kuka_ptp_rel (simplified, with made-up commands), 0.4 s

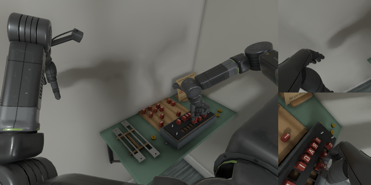R joints 89 48 -116 109 73 -93 153, 372 -293 93, -13 15 -98, -2 -99 -15, 2, tips 15 35 124, 16 60 125, 7 45 63, -10 43 56, -22 42 51. L joints 75 39 -33 91 51 -104 27, 556 287 414, 0 0 -100, -100 0 0, 96, tips 15 12 123, 21 -106 124, 4 -106 125, -13 -107 122, -28 -104 102. Torso joints 348. Base. Camera 18 349 704, 66 -51 -56, -61 -79 0

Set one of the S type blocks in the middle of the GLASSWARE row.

R: PTP_REL {A1 -0.76, A2 -1.75, A3 -0.69, A4 -0.75, A5 -1.32, A6 -1.20, A7 1.86}
R: GRIP(0.6)
